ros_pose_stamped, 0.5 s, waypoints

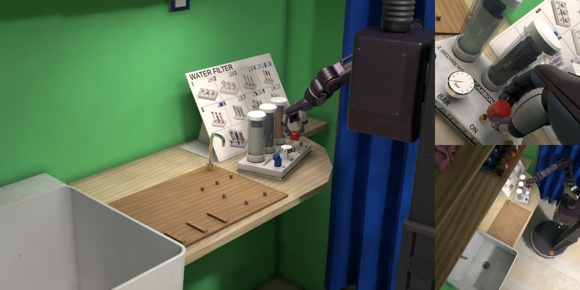R 443 -287 99, 0 0 -100, 96 28 0, 21, tips 12 21 105, 20 55 105, 5 54 106, -9 35 47, -18 35 43. Base. Camera -405 1247 733, 56 -75 -36, -80 -60 0
pose: {position: {x: 0.4434, y: -0.2867, z: 0.0994}, orientation: {x: 0.598, y: 0.801, z: -0.001, w: 0.000}}
gripper: {position: 0.0213}
thumb: {thumb_x: 0.0124, thumb_y: 0.0206, thumb_z: 0.1045}
index: {index_x: 0.0199, index_y: 0.0546, index_z: 0.1053}
middle: {middle_x: 0.0052, middle_y: 0.0544, middle_z: 0.1057}
ring: {ring_x: -0.0085, ring_y: 0.0355, ring_z: 0.0472}
little: {little_x: -0.0182, little_y: 0.0348, little_z: 0.0427}
base: {forward: 0.0000, left: 0.0000, turn_left: 0.000}

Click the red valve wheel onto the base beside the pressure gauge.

pose: {position: {x: 0.4431, y: -0.2862, z: 0.0791}, orientation: {x: 0.600, y: 0.800, z: 0.000, w: 0.000}}
gripper: {position: 0.0068}
thumb: {thumb_x: 0.0136, thumb_y: 0.0344, thumb_z: 0.1009}
index: {index_x: 0.0190, index_y: 0.0487, index_z: 0.1036}
middle: {middle_x: 0.0050, middle_y: 0.0467, middle_z: 0.1028}
ring: {ring_x: -0.0087, ring_y: 0.0352, ring_z: 0.0473}
little: {little_x: -0.0178, little_y: 0.0348, little_z: 0.0427}
